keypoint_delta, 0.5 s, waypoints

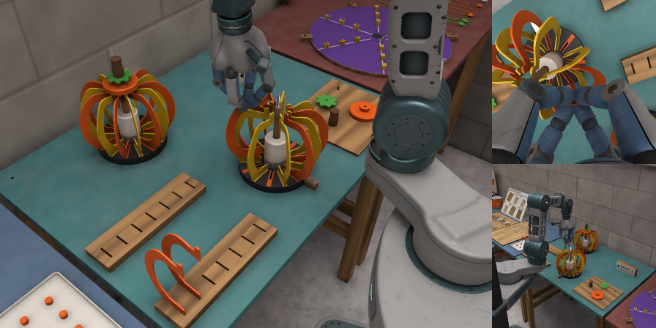R 3 536 752, 11 99 5, -94 9 33, 4, tips 0 -12 156, 13 0 156, 0 11 156, -11 0 157. Base. Camera 748, 0 69 73, 100 -1 0

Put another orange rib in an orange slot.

R505526503497499502506499499t500509494i485500491m500484491r517500490 B500500500
